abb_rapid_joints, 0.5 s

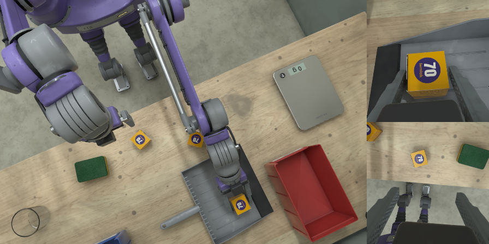R joints -11 32 49 -1 82 11, 523 -80 283, 0 0 -100, 0 -100 0, 80. L joints -3 59 86 -5 36 7, 849 150 30, 72 2 -70, 3 -100 0, 59. Torso joints 285. Camera 653 32 972, -12 7 -99, 41 91 1
T_ROB_R: MoveAbsJ [-10.7,31.7,49.3,-1.5,82.2,10.9], vmax, fine, tool0;
T_ROB_R: g_MoveTo 80.0;
T_ROB_L: MoveAbsJ [-2.5,58.9,86.5,-5.3,36.3,6.7], vmax, fine, tool0;
T_ROB_L: g_MoveTo 58.7;
Set_torso [284.7];

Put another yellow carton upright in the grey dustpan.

T_ROB_L: MoveAbsJ [-2.5,47.5,89.2,-4.2,36.5,5.1], vmax, fine, tool0;
